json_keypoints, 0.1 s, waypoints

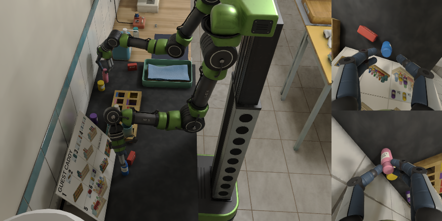R 649 -297 95, 6 16 -98, -92 39 0, 16, tips 0 -16 145, 12 17 147, -12 18 146. L 448 340 125, -9 -2 -100, -25 97 0, 43, tips 0 31 145, 12 -29 147, -12 -29 146. Base. Camera 234 1195 1416, 2 -67 -74, -100 -5 2
{"right": {"points": [641.6, -316.9, 213.5, 666.0, -304.4, 95.3, 632.7, -290.4, 95.4], "thumb": [0.0, -16.0, 144.9], "index": [11.5, 16.7, 146.8], "middle": [-11.5, 17.8, 146.3]}, "left": {"points": [459.1, 342.4, 244.1, 440.6, 369.9, 124.6, 456.3, 309.1, 124.7], "thumb": [0.0, 30.6, 145.2], "index": [11.5, -29.3, 146.7], "middle": [-11.5, -29.2, 146.2]}, "base": [0.0, 0.0, 0.000]}

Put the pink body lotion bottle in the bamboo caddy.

{"right": {"points": [636.5, -316.6, 238.5, 654.5, -302.0, 120.3, 634.3, -293.4, 120.3], "thumb": [0.0, -6.9, 141.4], "index": [11.5, 7.9, 143.8], "middle": [-11.5, 12.2, 144.4]}, "left": {"points": [458.9, 342.4, 244.2, 440.8, 370.3, 124.7, 456.3, 309.2, 124.7], "thumb": [0.0, 29.2, 146.1], "index": [11.5, -29.2, 146.7], "middle": [-11.5, -29.0, 146.2]}, "base": [-0.2, -0.3, 0.000]}
